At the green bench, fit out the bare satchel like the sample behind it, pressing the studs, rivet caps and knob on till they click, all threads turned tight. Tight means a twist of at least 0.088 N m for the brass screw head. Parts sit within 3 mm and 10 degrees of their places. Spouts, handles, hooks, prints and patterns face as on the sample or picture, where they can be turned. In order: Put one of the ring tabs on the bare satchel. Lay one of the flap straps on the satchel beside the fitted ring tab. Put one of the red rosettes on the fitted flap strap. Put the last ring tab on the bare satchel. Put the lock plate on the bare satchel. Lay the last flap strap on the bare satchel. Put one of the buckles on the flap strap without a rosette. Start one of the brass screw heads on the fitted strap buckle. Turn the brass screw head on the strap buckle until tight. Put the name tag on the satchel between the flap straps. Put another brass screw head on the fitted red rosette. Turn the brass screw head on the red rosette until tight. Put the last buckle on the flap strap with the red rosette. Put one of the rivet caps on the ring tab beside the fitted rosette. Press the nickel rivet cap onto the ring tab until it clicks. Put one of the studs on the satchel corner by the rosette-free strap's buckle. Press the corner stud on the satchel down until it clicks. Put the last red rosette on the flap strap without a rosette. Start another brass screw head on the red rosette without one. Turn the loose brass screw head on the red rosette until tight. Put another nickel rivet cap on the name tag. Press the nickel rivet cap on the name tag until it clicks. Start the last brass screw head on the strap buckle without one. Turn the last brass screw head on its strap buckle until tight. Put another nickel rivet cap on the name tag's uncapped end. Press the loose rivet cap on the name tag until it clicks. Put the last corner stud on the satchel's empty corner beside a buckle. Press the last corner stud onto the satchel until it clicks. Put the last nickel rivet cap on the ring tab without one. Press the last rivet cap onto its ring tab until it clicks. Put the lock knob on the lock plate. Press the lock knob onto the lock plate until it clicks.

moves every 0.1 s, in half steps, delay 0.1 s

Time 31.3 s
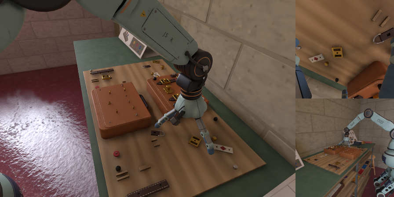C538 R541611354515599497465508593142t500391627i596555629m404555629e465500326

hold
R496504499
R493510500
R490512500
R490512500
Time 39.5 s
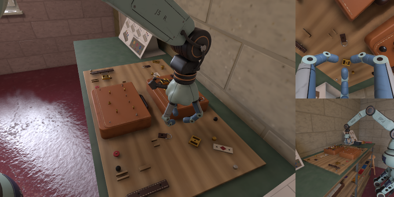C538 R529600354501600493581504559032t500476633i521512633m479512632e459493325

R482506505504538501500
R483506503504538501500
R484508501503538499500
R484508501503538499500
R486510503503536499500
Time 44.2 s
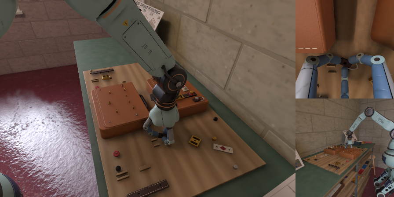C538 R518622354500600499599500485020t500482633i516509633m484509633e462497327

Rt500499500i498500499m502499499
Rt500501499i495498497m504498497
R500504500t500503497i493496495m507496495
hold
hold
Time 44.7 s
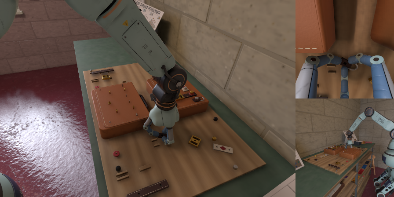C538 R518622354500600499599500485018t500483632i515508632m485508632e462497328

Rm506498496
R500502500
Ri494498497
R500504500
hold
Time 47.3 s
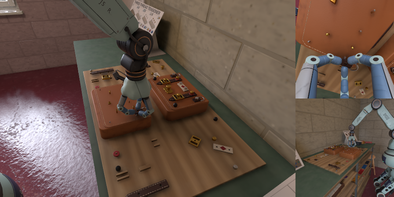C538 R496603365502600500594499535017t500484631i515507632m485508632e443481327

hold
R496504502500498500500
R492506502501498498500
hold
R497500501
Ri494499497
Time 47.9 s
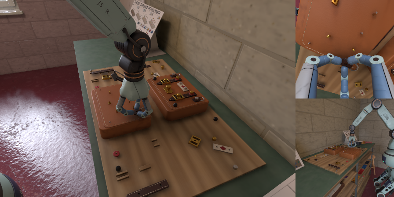C538 R495604366502600500594498535017t500484631i515507632m485508632e443481327

hold
Rm506499497
R500502500
R500506500
R502506501t500501500
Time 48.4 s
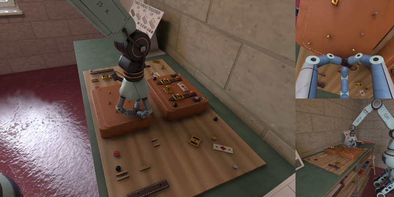C538 R495604366502600500594498535017t500484631i515508632m485508632e443481327

R502504501
R500506500
R500508500
R500510500m506499497
R500510500
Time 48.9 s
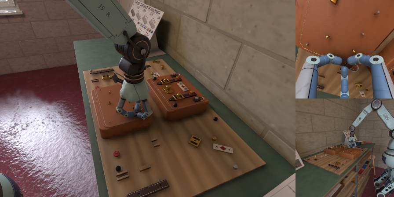C538 R495606366502600500594498535017t500484631i515508632m485508632e444482328

R500510500
R500510500
R500500500
hold
hold
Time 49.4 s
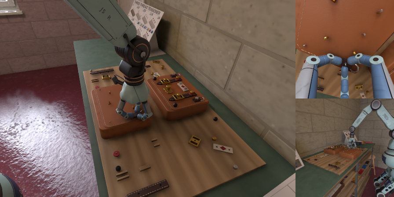C538 R495608366502600500594498535016t500484631i514507631m486508631e444482328

hold
hold
hold
Rm505499498
R500500500i498499499m502500499
Rt500499500i501500500m499500500
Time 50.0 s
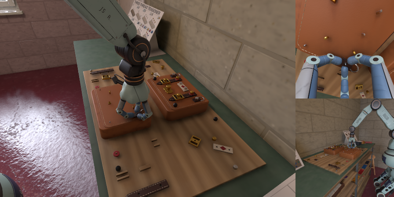C538 R495608366502600500594498535016t500484631i514508632m486508632e444482328

Rt500497500i502501500m498501500
Rt500495500i503502500m497502500
hold
Ri502502500
Rm499501500
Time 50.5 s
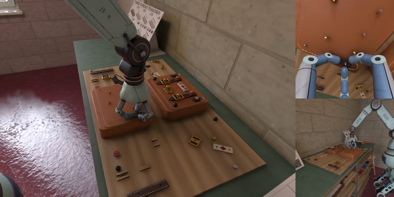C538 R495608366502600500594498535025t500479631i518509632m482509632e444482328

Rt500499501
Ri501501501m499501501
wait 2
R500482500t500494500i505503500m495503500
R502464494500498500500
R503460471499488502500t500496500
R506468446499474502500
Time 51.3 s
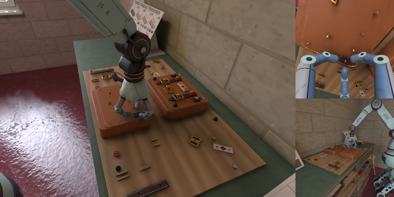C538 R495604365502600500593498536035t500474632i522512633m478512633e442481327

R511486425499456502500
R511506413499444502500
R513516407499434502500
R513518407497426501500
R512518409496422502500
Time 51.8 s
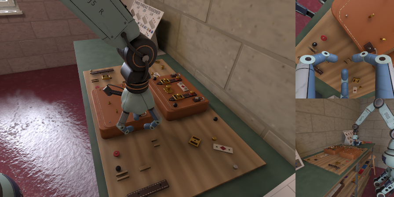C538 R498602343500600501565499576039t500473632i524513633m476513633e442476316

R510518408496420502500
R512518409497422501500
R512516409496424499500
R509516416496428499500
R510514429496436499500
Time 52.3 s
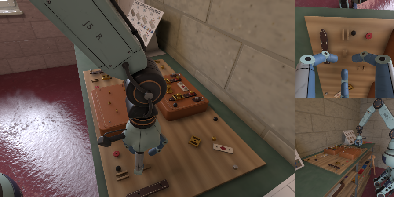C538 R502607318500600498499502600039t500473632i524513633m476513633e446477308

R508510447496448499500
R505506465498462499500
R503504482498480499500
hold
R500500500
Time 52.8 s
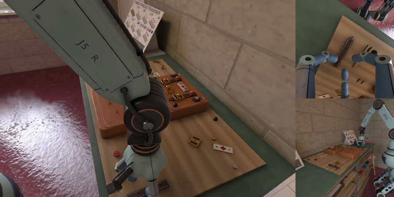C538 R503609307501600497464503593039t500473632i524513633m476513633e448477305

hold
R500502500
R502512501
R503526499
R504532501
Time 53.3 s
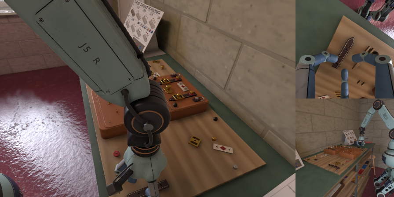C538 R504611307501600497465504593039t500473632i524513633m476513633e450479306

R503532499
R502530501
R500530500
R500524500
R500514500
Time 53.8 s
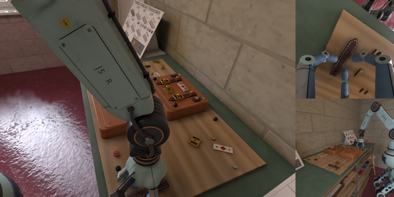C538 R504619307501600497465503593039t500473632i524513633m476513633e455483307

R500506500
hold
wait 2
Rt500503503
Rt500502503
Rt500503502
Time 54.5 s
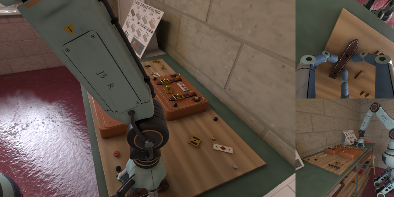C538 R504620307501600497465503593038t500474634i524513633m476513633e456483307

Rt500505501
Rt500505500
Rt500505500
Rt500506499
Rt500507498
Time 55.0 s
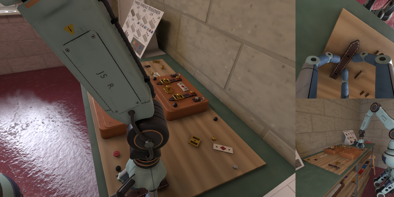C538 R504620307501600497465504593034t500480636i524514633m476514633e456483307

Rt500507497
Rt500507497
Rt500507497
hold
hold
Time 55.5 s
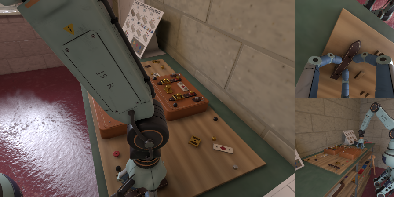C538 R504620307501600497465503593033t500484635i524516633m476516633e456483307

R500492500
R499482504
R494474520
R485468539
R478466563502500501500
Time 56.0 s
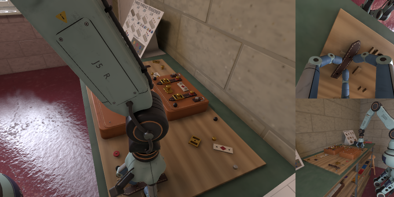C538 R503615312501600497465504593033t500484635i524516633m476516633e452480308

R475466582
R471468592
R467468597502500501500
R468470599
R467470601503500502500
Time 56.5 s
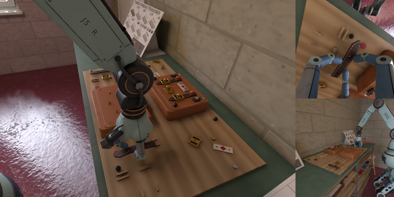C538 R494606336501600497465503594033t500484635i524516633m476516633e442476316

R469468600
R468468599
R469472598
R471474592504500501500
R477486576
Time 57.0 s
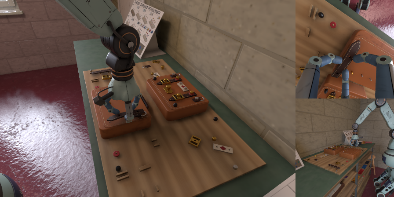C538 R486599360501600498465502594033t500484635i524516633m476516633e436475322

R481498560
R488512535
R495518514
R501512503
R501504498
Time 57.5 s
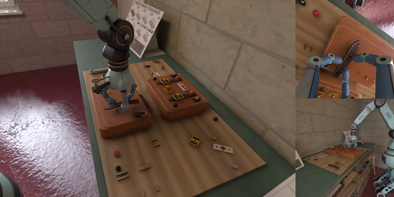C538 R483600371500600499465501594033t500484635i524516633m476516633e436477327

hold
hold
R500502500502500501500
R499504497505500503500
R499508494507500505500
